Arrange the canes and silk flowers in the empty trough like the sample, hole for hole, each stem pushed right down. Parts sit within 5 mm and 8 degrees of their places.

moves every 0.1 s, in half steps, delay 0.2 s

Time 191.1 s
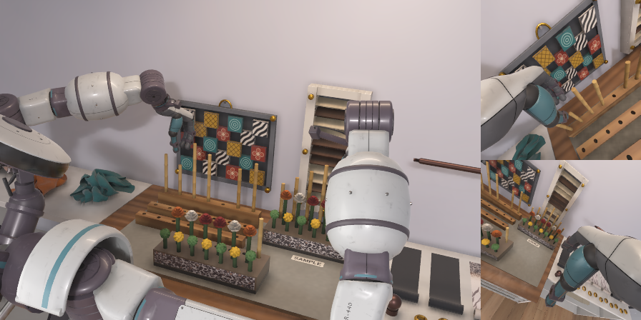C522 R570621501501600500535500594119t521486652i530630654m506630655e548645397 L458649651500600500448500414026t521465653i533419655m509418655e334615600

L500578500
L500568500e495526505
L500550500
L500532500
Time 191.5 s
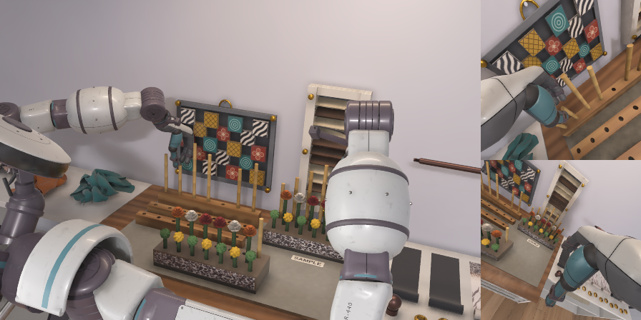C522 R570621501501600500535500594119t521486652i530630654m506630655e548645397 L458664651500600500448500414026t521465653i533419655m509418655e332622601

L500516500
hold
hold
hold
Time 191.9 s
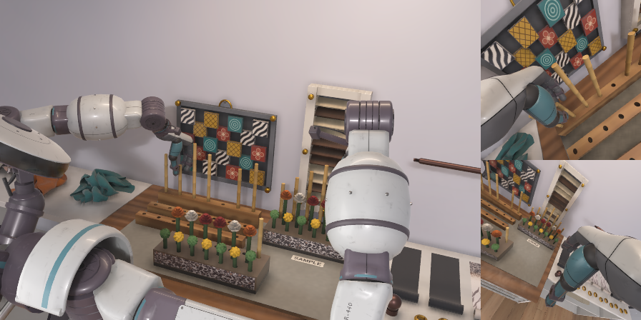C522 R570621501501600500535500594119t521486652i530630654m506630655e548645397 L458670651500600500448500414026t521465653i533419655m509418655e331625602

Lt500497500i499502500m499502500
Lt500493499i498505499m499504498
Lt500493499m499505498
Lt501493499i499505499m499504499
Lt501493499i499505499m499504498
Lt501494499i499505499m499504498
